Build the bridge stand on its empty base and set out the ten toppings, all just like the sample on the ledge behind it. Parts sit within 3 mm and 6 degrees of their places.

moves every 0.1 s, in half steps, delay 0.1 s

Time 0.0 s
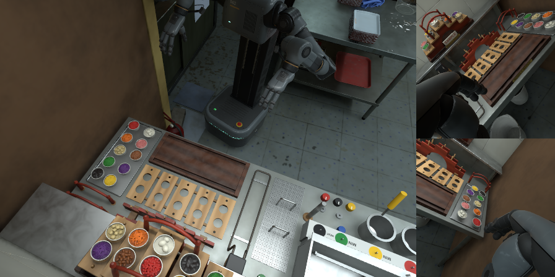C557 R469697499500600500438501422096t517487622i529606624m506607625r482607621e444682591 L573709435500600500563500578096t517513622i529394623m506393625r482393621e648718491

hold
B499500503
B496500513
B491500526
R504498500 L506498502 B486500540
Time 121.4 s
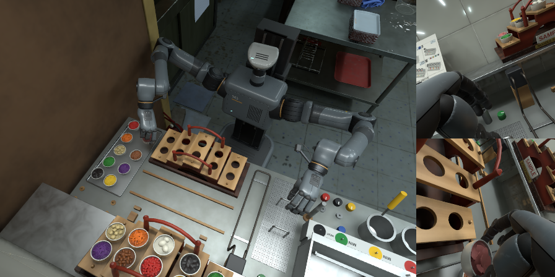C557 R441741403469594486533497405032t516513624i526579625m506544566r487542559e451716519 L579724325462588471526541587036t517480624i526427625m506427625r485427621e671723410

R577432466500512500500
R579438464500512500500e499468444
R583444463498512500500e505462438
R588456459498512500500
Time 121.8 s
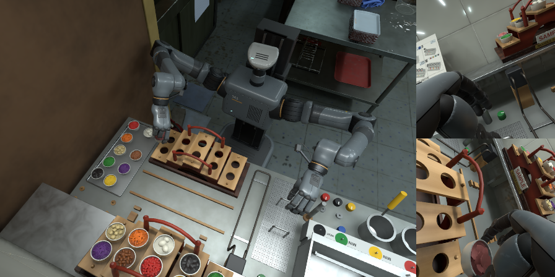C557 R460725394467594489523497403032t516513624i526579625m506544566r487542559e450709504 L579724325462588470526541587036t517480624i526427625m506427625r485427621e671723410

R592468457500512500500
R594476458500514500500
R596478456498514500500
R598480456498514500500e537458421
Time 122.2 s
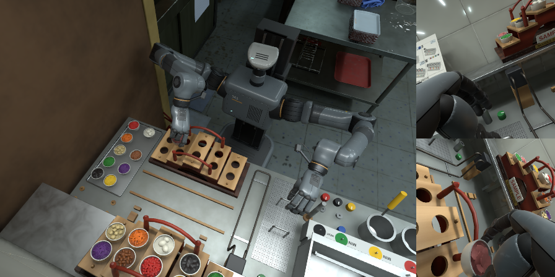C557 R478719386467594492514497401032t516513624i526579625m506544566r487542559e452703491 L579725325462588471526541587036t517480624i526427625m506427625r485427621e671723410

R598482456500514500500e547456422
R598490458500514502500e551462422
R598500458500512502500e556468424
R596508456498512500500e562474427
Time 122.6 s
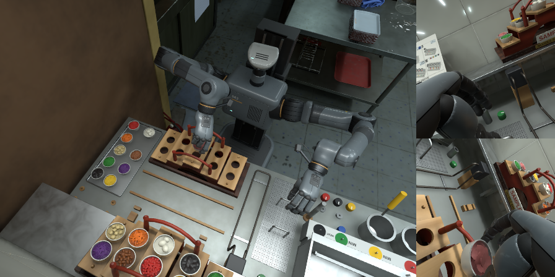C557 R500716377466594496503497400032t516513624i526579625m506544566r487542559e462694474 L579724325462588471526541587036t517480624i526427625m506427625r485427621e671723410

R594518458498514500500e566480429
R587538461498512500500e560488435
R575558466500510500500e551500442
R556578475500508500500e534510453
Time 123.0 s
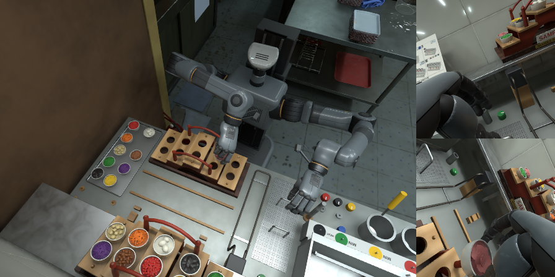C557 R520720368465594499493496400032t516513624i526579625m506544566r487542559e475690458 L579724325462588471526541587036t517480624i526427625m506427625r485427621e671723410

R540590481498506500500e519518461
R523584492e504520474
R508570499e495518486
R500538500
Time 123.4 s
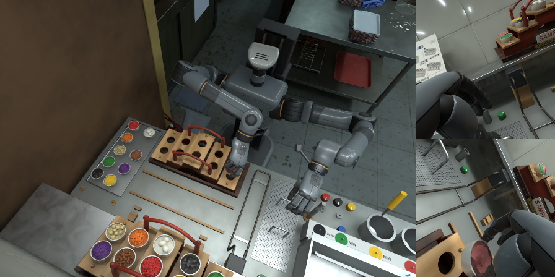C557 R530740363465594500489496401032t516513624i526579625m506544566r487542559e480694449 L579725324462588471526541587036t517480624i526427625m506427625r485427621e671723410

hold
hold
R500498502
R500500502
R500512500502500496500
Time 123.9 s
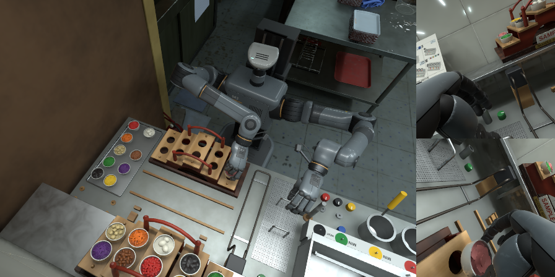C557 R530743363465594500489496401032t516513624i526579625m506544566r487542559e480694449 L579725325462588471526541587036t517480624i526427625m506427625r485427621e671723410

R500526500502500494500
R500530500
R500528502
R502520502
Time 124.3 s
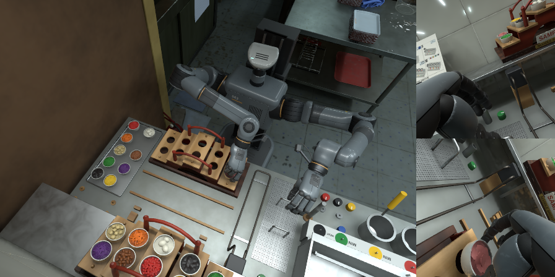C557 R530748363467594501489497401032t516513624i526579625m506544566r487542559e479696448 L579725325462588471526541587036t517480624i526427625m506427625r485427621e671723410

R500512500
R500506500
hold
hold
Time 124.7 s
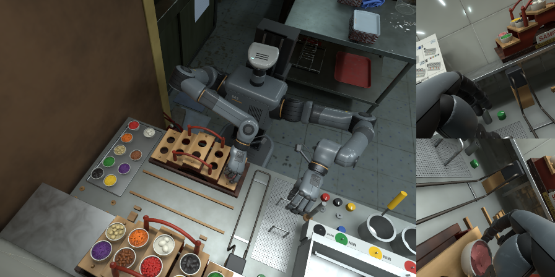C557 R530751364467594501489497401032t516513624i526579625m506544566r487542559e478697447 L579725325462588471526541587036t517480624i526427625m506427625r485427621e671723410

hold
Rt501504500i500497500
Rt500501500i500499500
Rt500499500i500501500
Rt500498500i500502500
Rt500498500i500502500
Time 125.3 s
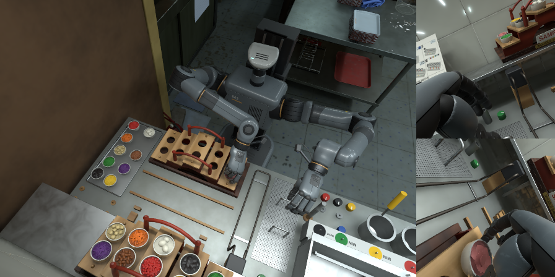C557 R530751364467594501489497401033t516512624i527580625m506544566r487542559e478697447 L579725325462588471526541587036t517480624i526427625m506427625r485427621e671723410

Rt500497500i500503500
Rt500497500m500500501r500500501
Rm500500505r500499504
R500486500m500500506r500499505
R500458500m500500506r500499505
R494430502m500500504r500500504e509476517
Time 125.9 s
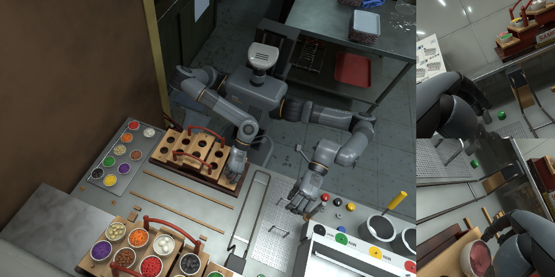C557 R530749364467594501489497401039t516509624i527584625m506544571r487540563e479696448 L579725325462588471526541587036t517480624i526427625m506427625r485427621e671723410

R488412503m500500503e506472523
R469406506e496478528
R445414510500496500500r500500501e479486536
R421434514500494500500e460496545
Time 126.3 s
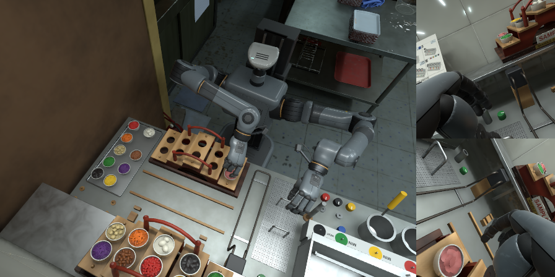C557 R527732364467594501489497401039t516508624i527584625m506544574r487541566e479692452 L579724325462588471526541587036t517480624i526427625m506427625r485427621e671723410

R406460516500494500500e448508550
R396480518500494500500e444516552
R392490517500494500500e445520554
R394494517500492502500e449522554
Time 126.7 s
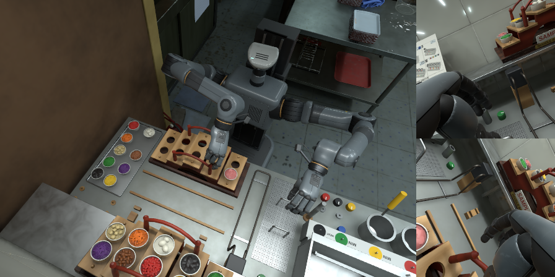C557 R507722367468595499493497400039t516508624i527584625m506544574r487540567e468693463 L579724325462588471526541587036t517480624i526427625m506427625r485427621e671723410

R392496517500492502500e456524553
R392498517500494500500e462526551
R392502517500494500500e466526549
R394508517500494502500e470526548
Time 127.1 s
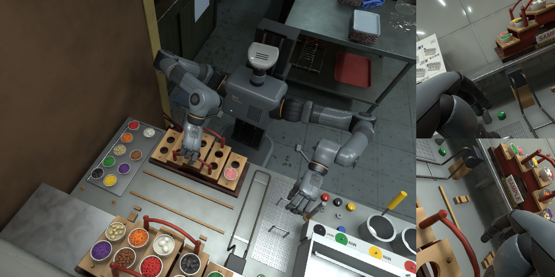C557 R484721371467594497499496400039t516508624i527584625m506544574r487540567e458699475 L579725325462588471526541587036t517480624i526427625m506427625r485427621e671723410

R394512517500494502500e474526544
R396522518500492500500e476528542
R398534516500492500500e479528540
R400542516500494500500
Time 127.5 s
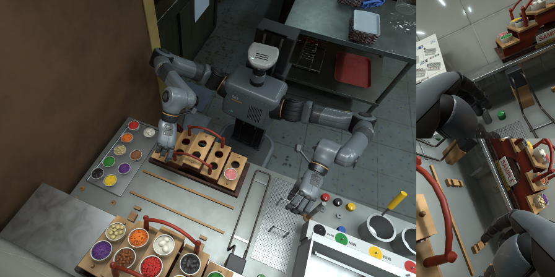C557 R461724374467594495505497400039t516508624i527584625m506544574r487540567e452705485 L579725325462588471526541587036t517480624i526427625m506427625r485427621e671723410

R402546516500494500500
R404546516500494500500
R402546516500494502500
R404546516500494502500
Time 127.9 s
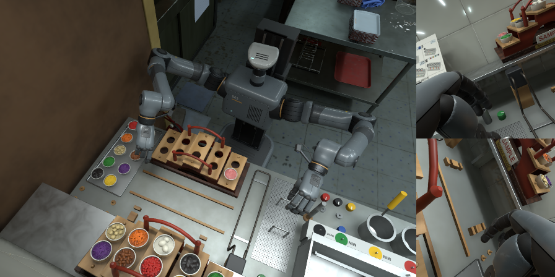C557 R439734378467594494509497400039t516508624i527584625m506544574r487540567e448711492 L579724325462588471526541587036t517480624i526427625m506427625r485427621e671723410

R404546516500494500500
R405546514500494500500e495514508
R404548516500494500500
R404546516498494502500
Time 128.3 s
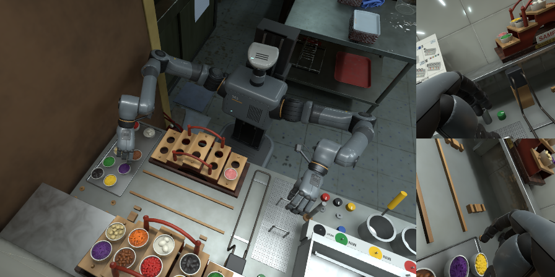C557 R418745381467594492514497401039t516508624i527584625m506544574r487540567e446715495 L579724325462588471526541587036t517480624i526427625m506427625r485427621e671723410

R404546516498494502500
R419546511500494500500
R443548509
R469538506500498502500
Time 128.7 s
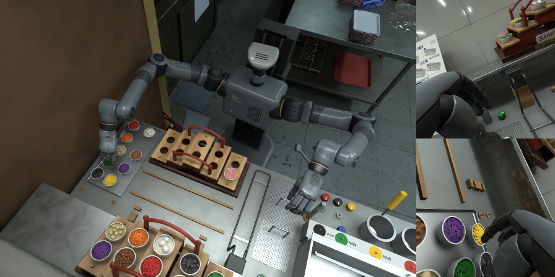C557 R398755385468594490519497402039t516508624i527584625m506544574r487540567e445720492 L579724325462588471526541587036t517480624i526427625m506427625r485427621e671723410

R488516503
hold
hold
hold
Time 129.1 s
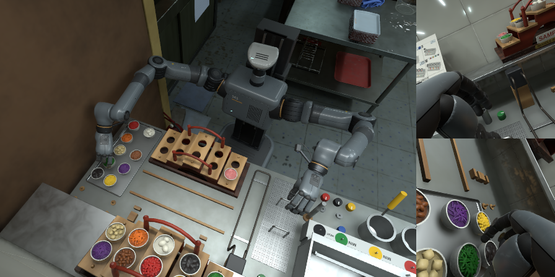C557 R394760385467594490520497402039t516508624i527584625m506544574r487540567e444722491 L579724325462588471526541587036t517480624i526427625m506427625r485427621e671723410

hold
R500520500500502500500t501501500i500497500
R498538500t501503500i500495500
R498536500e500502502
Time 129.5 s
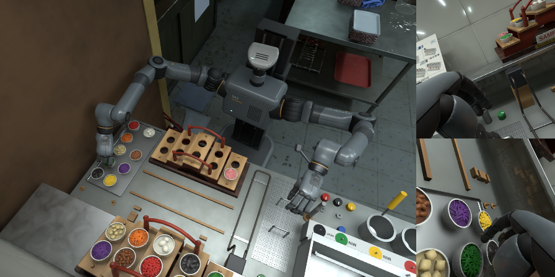C557 R394763385467594490519497402038t517509624i527582625m506544574r487540567e444722492 L579724325462588471526541587036t517480624i526427625m506427625r485427621e671723410

R498522500t500503500i500495500
Rt500499500i500499500
Rt500503500i500496500r500500499
R500494500t501506500i500494500m500500497r500500497
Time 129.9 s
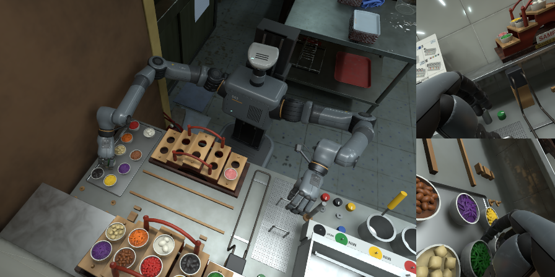C557 R393767385467594490519497402035t517510624i526579625m506544574r487540567e444723492 L579724325462588471526541587036t517480624i526427625m506427625r485427621e671723410

R500482502t500506500
R500462500t500507500i499493499m500500497r500500497
R500450500m500500497r500500497
R502464500t501507500m500500497r500500497
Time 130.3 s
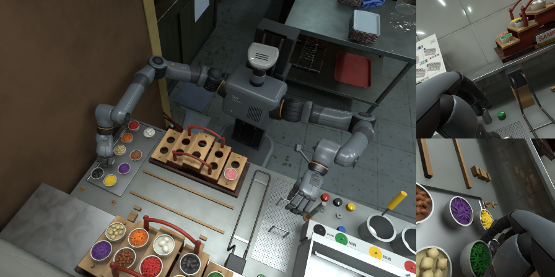C557 R393761385467594490519496402033t516511624i526577625m506544571r487541563e444722492 L579724325462588471526541587036t517480624i526427625m506427625r485427621e671723410

Rm500500497r500500497
Rm500500497r500500497
hold
R504496500m500500498r500501498
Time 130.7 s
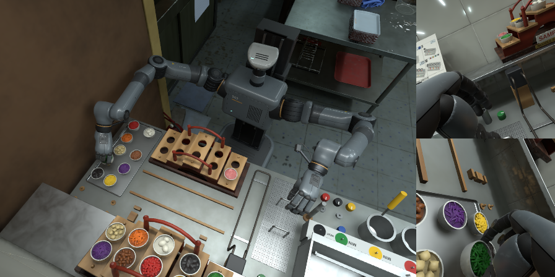C557 R393758385467594490519497402033t516511624i526577625m506544567r487541559e444721491 L579725325462588471526541587036t517480624i526427625m506427625r485427621e671723410

R518478499
R538458499
R564446497
R585444495
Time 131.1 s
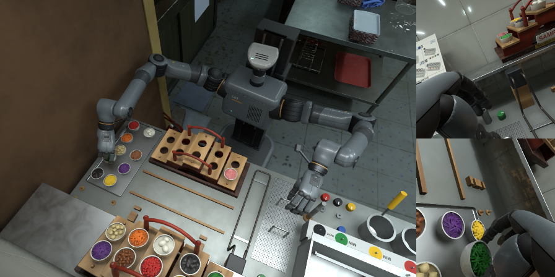C557 R401751385467594490519496402033t516511624i526577625m506544566r487542558e445719494 L579725325462588471526541587036t517480624i526427625m506427625r485427621e671723410

R595444494e508476519
R597442494e509474513
R595442496e509476507
R595444496500498498500
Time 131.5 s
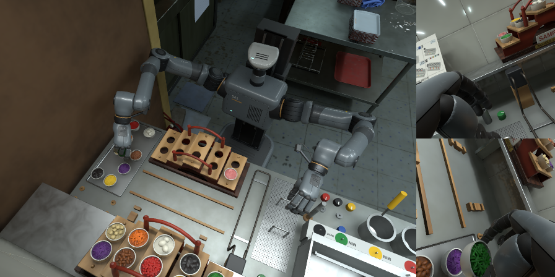C557 R420740384466594490519496402033t516511624i526577625m506544566r487542558e446715497 L579724325462588471526541587036t517480624i526427625m506427625r485427621e671723410

R595444494
R593444494
R593444494
R595446496
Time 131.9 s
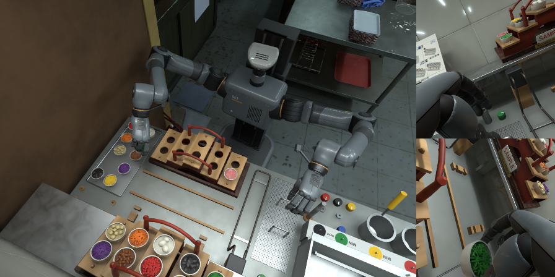C557 R440728382467594490520496402033t516511624i526577625m506544566r487542558e448711496 L579725325462588471526541587036t517480624i526427625m506427625r485427621e671723410

R599452494
R603460494e514472477
R607474495e516470475
R607482495500498500500e516474473
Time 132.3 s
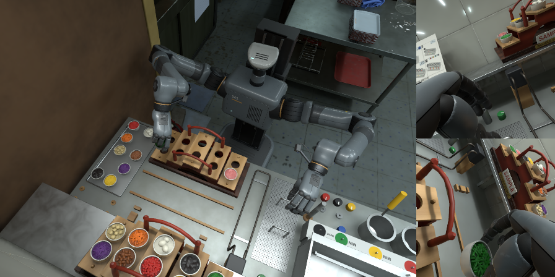C557 R462718381467594490520496402033t516511624i526577625m506544566r487542558e451706492 L579724325462588471526541587036t517480624i526427625m506427625r485427621e671723410

R607486493e519474467
R607486493
R609488495
R609492495
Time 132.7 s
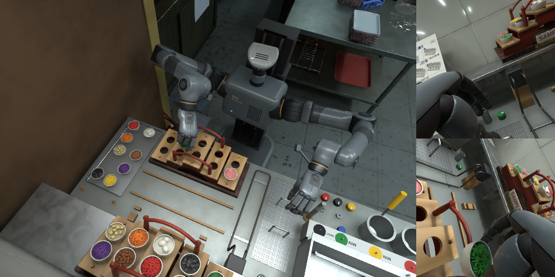C557 R489715380467594489520496402033t516511624i526577625m506544566r487542558e456699483 L579725325462588471526541587036t517480624i526427625m506427625r485427621e671723410

R607506493
R605522493e532476458
R603532494500498500500e534476459
R603538496e536480455
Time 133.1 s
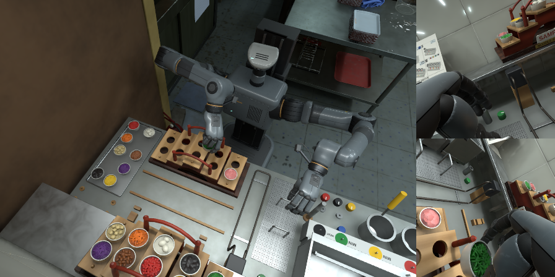C557 R509717378467594489521496402033t516511624i526577625m506544566r487542558e461695476 L579725325462588471526541587036t517480624i526427625m506427625r485427621e671723410

R603540496e538482451
R597544494e542486449
R579560494e534496457
R556576497e521506462
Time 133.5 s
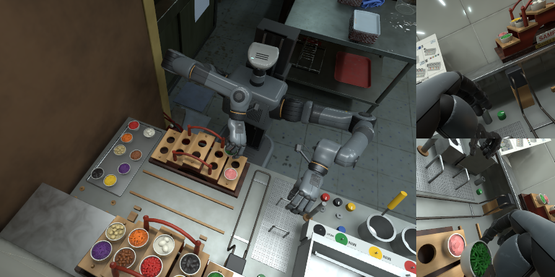C557 R531727377467594489521496402033t516511624i526577625m506544566r487542558e469691465 L579725325462588471526541587036t517480624i526427625m506427625r485427621e671723410

R528578500e504512474
R508568501
R500538502
R500512500
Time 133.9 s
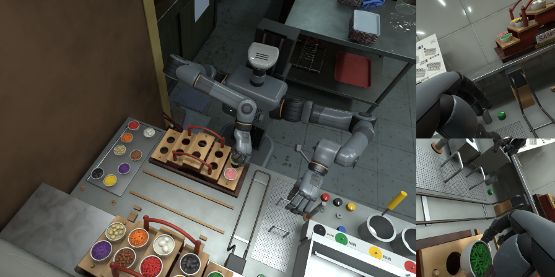C557 R537742377467594489521496402033t516511624i526577625m506544566r487542558e472693459 L579725325462588471526541587036t517480624i526427625m506427625r485427621e671723410

R500500500
Rt502508499i499493499m500501499r500501500
R498502502
R498512500500500498500
R498524500502500496500
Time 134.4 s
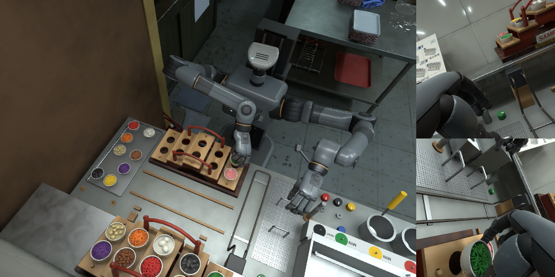C557 R536743377467594489521496402034t517511624i526577625m506545565r487542558e471693459 L579725325462588471526541587036t517480624i526427625m506427625r485427621e671723410

R500530500502500496500
R500528500
R500520500
R500514502
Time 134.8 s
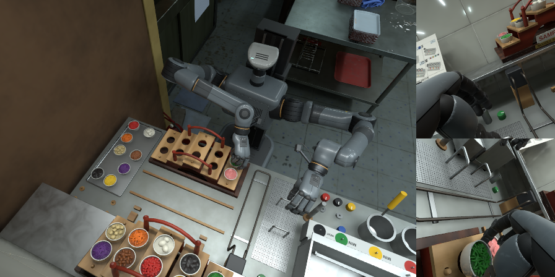C557 R536749377469595490521496402034t517511623i526577625m506545565r487542558e470696457 L579725325462588471526541587036t517480624i526427625m506427625r485427621e671723410

hold
R500502500
hold
hold
Rt501505500i500495500
